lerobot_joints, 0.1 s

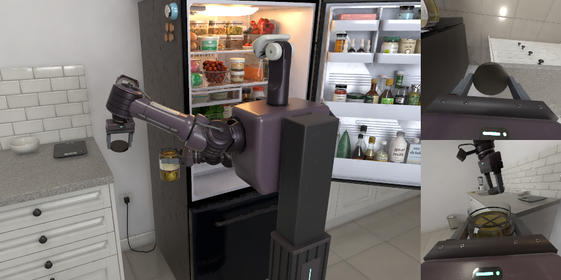R joints 32 10 -66 98 -3 -12 -147, 461 264 1036, 42 91 0, 91 -42 0, 83. L joints 137 56 -136 85 -74 14 114, 569 432 1085, 27 8 -96, -1 100 8, 78. Torso joints 735. Camera -762 672 1572, 84 -43 -34, -46 -89 0
{"right_j1.pos": 32.0, "right_j2.pos": 9.8, "right_j3.pos": -66.4, "right_j4.pos": 97.9, "right_j5.pos": -2.5, "right_j6.pos": -11.6, "right_j7.pos": -146.7, "right_grip.pos": 75, "left_j1.pos": 136.8, "left_j2.pos": 55.6, "left_j3.pos": -136.1, "left_j4.pos": 85.1, "left_j5.pos": -73.7, "left_j6.pos": 14.4, "left_j7.pos": 114.1, "left_grip.pos": 71, "t1.pos": 735.0}

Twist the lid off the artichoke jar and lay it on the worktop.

{"right_j1.pos": 32.0, "right_j2.pos": 9.8, "right_j3.pos": -66.3, "right_j4.pos": 98.2, "right_j5.pos": -2.5, "right_j6.pos": -11.7, "right_j7.pos": -146.6, "right_grip.pos": 67, "left_j1.pos": 127.4, "left_j2.pos": 59.2, "left_j3.pos": -129.2, "left_j4.pos": 77.3, "left_j5.pos": -69.4, "left_j6.pos": 6.0, "left_j7.pos": 114.1, "left_grip.pos": 69, "t1.pos": 734.9}
